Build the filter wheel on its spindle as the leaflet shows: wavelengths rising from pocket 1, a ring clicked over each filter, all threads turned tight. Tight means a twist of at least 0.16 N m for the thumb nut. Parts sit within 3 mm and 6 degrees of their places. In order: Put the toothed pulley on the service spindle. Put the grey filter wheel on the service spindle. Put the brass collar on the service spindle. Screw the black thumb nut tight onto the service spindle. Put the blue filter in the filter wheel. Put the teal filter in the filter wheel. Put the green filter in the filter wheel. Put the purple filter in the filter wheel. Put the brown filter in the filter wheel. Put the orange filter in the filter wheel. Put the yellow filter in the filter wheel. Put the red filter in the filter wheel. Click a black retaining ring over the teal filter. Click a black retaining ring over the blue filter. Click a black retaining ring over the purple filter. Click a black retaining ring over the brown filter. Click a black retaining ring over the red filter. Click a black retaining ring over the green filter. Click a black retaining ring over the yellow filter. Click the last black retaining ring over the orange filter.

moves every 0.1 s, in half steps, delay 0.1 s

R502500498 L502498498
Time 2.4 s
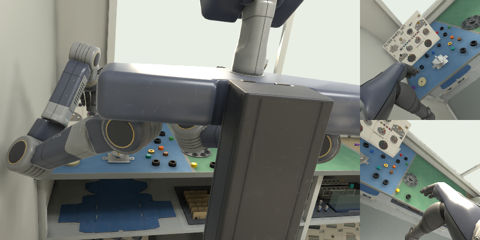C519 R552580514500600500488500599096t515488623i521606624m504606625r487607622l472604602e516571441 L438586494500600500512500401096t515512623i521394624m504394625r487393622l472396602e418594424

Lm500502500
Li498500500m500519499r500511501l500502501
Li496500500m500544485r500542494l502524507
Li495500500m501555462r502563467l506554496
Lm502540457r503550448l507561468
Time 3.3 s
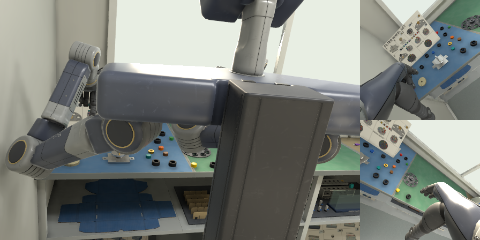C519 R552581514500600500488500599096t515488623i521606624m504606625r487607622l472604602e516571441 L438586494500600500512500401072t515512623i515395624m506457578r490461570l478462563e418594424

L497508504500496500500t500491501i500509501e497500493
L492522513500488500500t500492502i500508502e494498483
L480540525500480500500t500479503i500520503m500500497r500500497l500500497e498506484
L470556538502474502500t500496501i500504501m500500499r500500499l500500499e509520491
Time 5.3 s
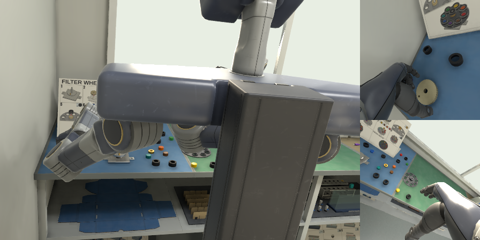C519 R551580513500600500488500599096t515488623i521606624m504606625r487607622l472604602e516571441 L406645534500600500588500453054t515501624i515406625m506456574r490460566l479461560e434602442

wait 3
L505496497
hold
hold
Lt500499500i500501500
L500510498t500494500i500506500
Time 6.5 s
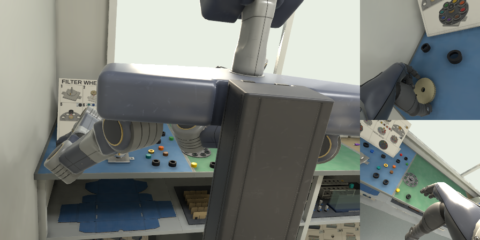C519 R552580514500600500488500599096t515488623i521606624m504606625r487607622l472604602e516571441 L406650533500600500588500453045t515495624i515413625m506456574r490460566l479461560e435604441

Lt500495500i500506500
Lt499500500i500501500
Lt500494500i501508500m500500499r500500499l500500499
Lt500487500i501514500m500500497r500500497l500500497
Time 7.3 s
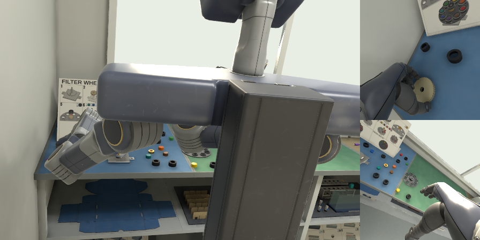C519 R552580513500600500488500599096t515488623i521606624m504606625r487607622l472604602e516571441 L406650533500600500588500453039t515490625i515416625m506456570r490460562l479460556e435604441

L510458498i501519498m500500497r500500497l500500498
L534438503500496500500m500500497r500500497l500500498
R505498497 L562428507500494500500
L585424513500494502500m500500497r500499497l500499498e510474538
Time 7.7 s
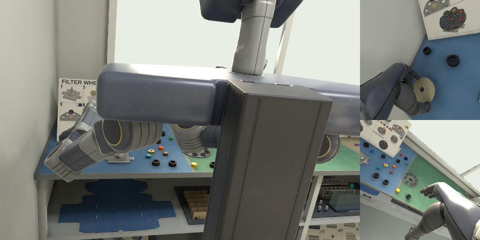C519 R551580513500600500488500599096t515488623i521606624m504606625r487607622l472604602e516571441 L413639534501600500589500455039t515490624i515416625m506456566r490460559l479460554e435602444

L593426514500492502500e515470545
L591434512498492500500
L581442510498494500500m500499498r499499499l500499499
L562454507500496500500
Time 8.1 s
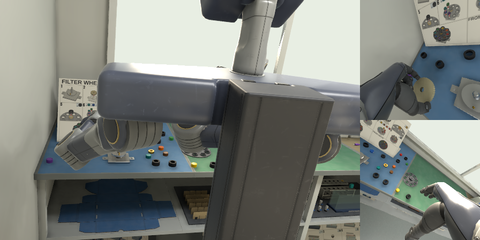C519 R552580514500600500488500599096t515488623i521606624m504606625r487607622l472604602e516571441 L432624537500600500592500460039t515490624i515416625m506456564r490459557l478459552e439596453

L544468505
L524482502r500498499
hold
hold
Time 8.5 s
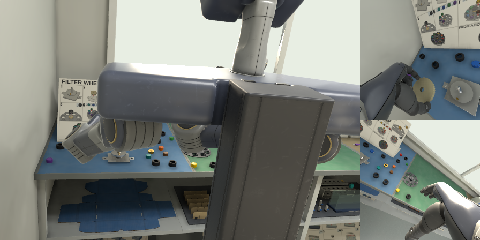C519 R552580514500600500488500599096t515488623i521606624m504606625r487607622l472604602e516571441 L438620538500600500592500461040t515490624i515416625m506455563r490457556l478458551e441595456

hold
hold
B505498504
B513494510
B522490517
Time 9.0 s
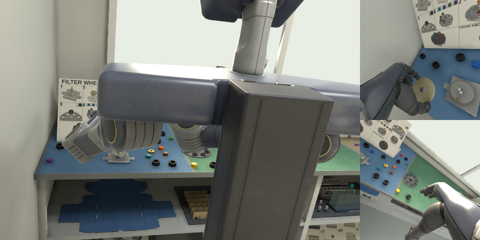C519 R550580515500600500486500599096t515488623i521606624m504606625r487607622l472604602e516571443 L436620538500600500593500462040t515490624i515416625m506455563r490457556l478458551e441595457

B530487524
B538485530
B544482534
B548480538
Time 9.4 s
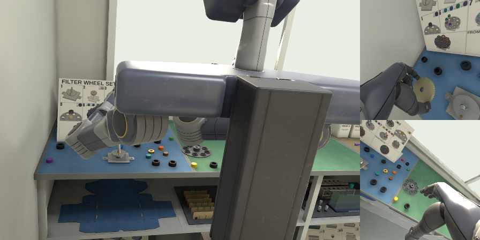C519 R546581531500600500479500598096t515488623i521606624m504606625r487607622l472604602e516571454 L430620546500600500595500469040t515490624i515416625m506455563r490457556l478458551e440595463

B551479540
B553479542
B553479541
B551479540
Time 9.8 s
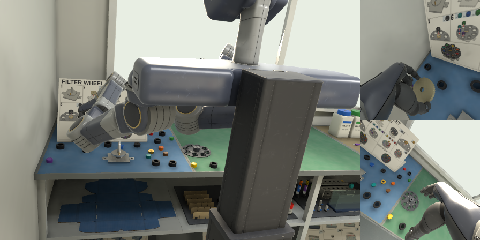C519 R532580558500600500466500594096t515488623i521606624m504606625r487607622l472604602e513571479 L416620556500600500598500482040t515490624i515416625m506455563r490457556l478458551e437595477

B548481537
B543483534
B536485529
B529488523
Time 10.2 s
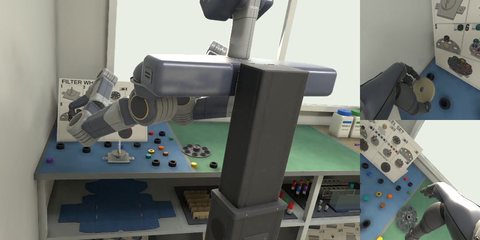C519 R519581577500600500456500590096t515488623i521606624m504606625r487607622l472604602e509571496 L404621563500600500600500493040t515490624i515416625m506455563r490457556l478458551e434595486

B521491517
B512495510
hold
hold
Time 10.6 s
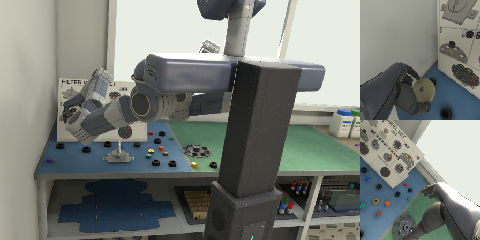C519 R515581582500600500453500588096t515488623i521606624m504606625r487607622l472604602e507571501 L400621565500600500600500496040t515490624i515416625m506455563r490457556l478458551e432595488

hold
hold
hold
hold
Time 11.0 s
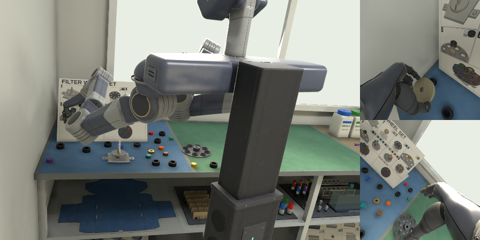C519 R515580581500600500453500588096t515488623i521606624m504606625r487607622l472604602e507571501 L400620564500600500600500496040t515490624i515416625m506455563r490457556l478458551e432595488

hold
hold
hold
hold
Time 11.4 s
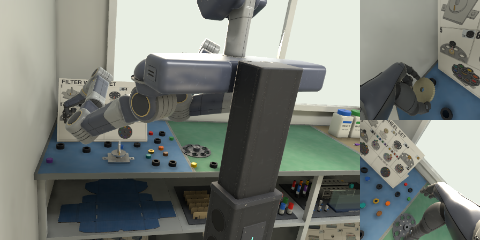C519 R515580582500600500453500588096t515488623i521606624m504606625r487607622l472604602e507571501 L400620564500600500600500496040t515490624i515416625m506455563r490457556l478458551e432595488

L521500495500498500500
L544502490500496500500
L567504486500496500500
L584504482500494500500
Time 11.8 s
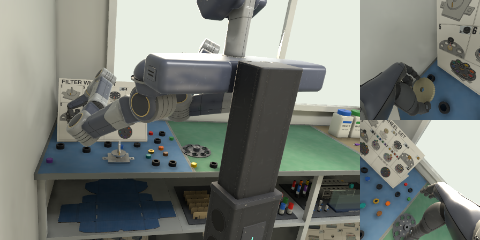C519 R515580582500600500453500588096t515488623i521606624m504606625r487607622l472604602e507571501 L408621562500600500600500498040t515490624i515416625m506455563r490457556l478458551e434598488

L598506478500492500500
L604506479500492500500e505502507
L587504485500494500500e459444502
L561504485498494500500e447418504
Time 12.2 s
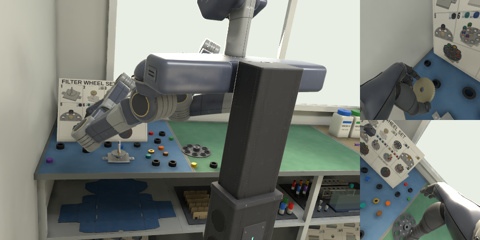C519 R515580582500600500453500588096t515488623i521606624m504606625r487607622l472604602e507571501 L428623559499600501600501503040t515490624i515416625m506455563r490457556l478458551e433597488

L547506483498494500500e462428508
L546504487498494498500e478442513
L555502486500494498500e487444520
L569504484500494500500e494440529
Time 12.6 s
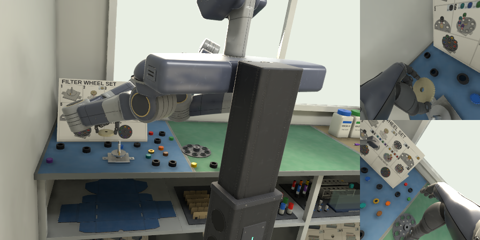C519 R515580582500600500453500588096t515488623i521606624m504606625r487607622l472604602e507571501 L439624556500600500600500508040t515490624i515416625m506455563r490457556l478458551e428583491

L571508484498494500500e503446535
L552510488e506462527
L531510493500498498500e506478517
hold
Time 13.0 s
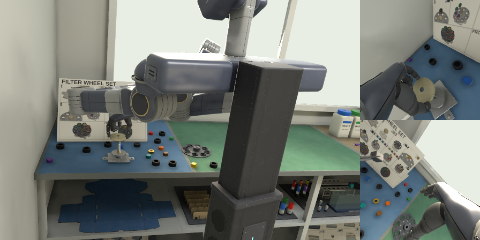C519 R515580582500600500453500588096t515488623i521606624m504606625r487607622l472604602e507571501 L450627553500600500599500511040t515490624i515416625m506455563r490457556l478458551e428575497

hold
hold
L502498498
L502500498
L502504498500498500500e501494504
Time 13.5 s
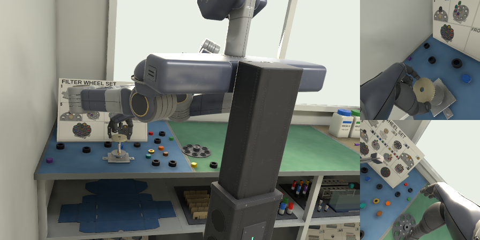C519 R515580582500600500453500588096t515488623i521606624m504606625r487607622l472604602e507571501 L450627553500600500599500511040t515490624i515416625m506455563r490457556l478458551e428575496

L502510500e501488506
L502514500500498500500e503492507
L502516498e505496507
L502516498500498502500e501494504
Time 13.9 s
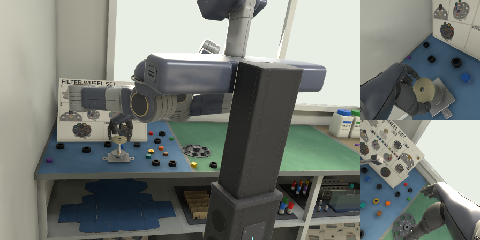C519 R515580582500600500453500588096t515488623i521606624m504606625r487607622l472604602e507571501 L450630553500600500599500513040t515490624i515416625m506455563r490457556l478458551e428573497

L502514498e501488506
L502514498500500500500e499486504
L504512501e501490504
L502508498e501492504
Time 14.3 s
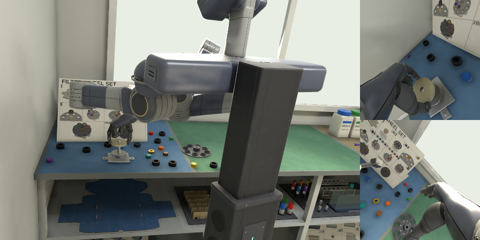C519 R515580582500600500453500588096t515488623i521606624m504606625r487607622l472604602e507571501 L450633553500600500599500513040t515491624i515417625m506455563r490457556l478458551e429570498

L502506498e501492504
hold
hold
hold
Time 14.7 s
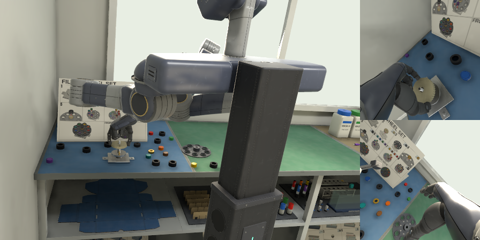C519 R515580582500600500453500588096t515488623i521606624m504606625r487607622l472604602e507571501 L450634553500600500599500513040t515491624i515417625m506455563r490457556l478458551e429569499

L502504498e501492504
L502508498500500502500e503490507
L502510498e503490507
L502512498e505494507
